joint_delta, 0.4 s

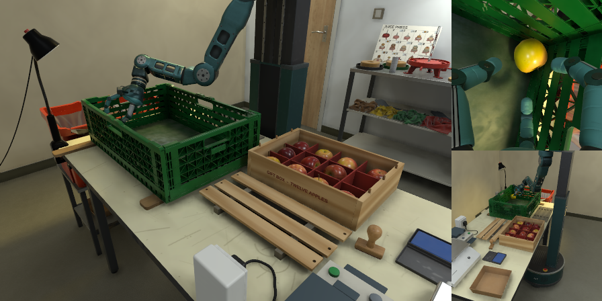R joints 53 22 81 43 -97 39, 479 -339 117, 56 -31 -77, -20 -95 24, 75, tips 0 -46 152, 39 23 153, -39 23 152. Torso joints 696. Base. Camera 893 797 532, -59 -67 -45, -75 67 0

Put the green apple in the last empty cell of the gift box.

R489520437491540477501t500500500i500500500m499500500 B500500500
